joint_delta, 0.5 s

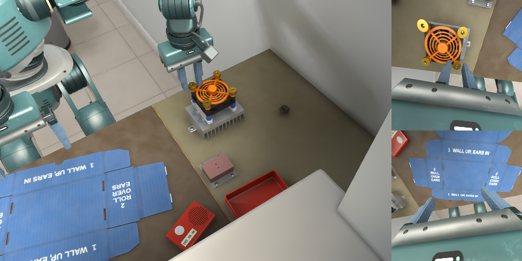R joints 102 12 -84 92 -78 98 -99, 417 13 988, 0 0 -100, 0 -100 0, 110. L joints 53 87 -47 125 91 -96 33, 337 373 901, 1 0 -100, -8 -100 0, 26. Torso joints 309. Base. Camera 872 147 1459, -57 23 -79, 49 86 -10

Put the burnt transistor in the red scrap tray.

L520483525390502454213511 B500500500
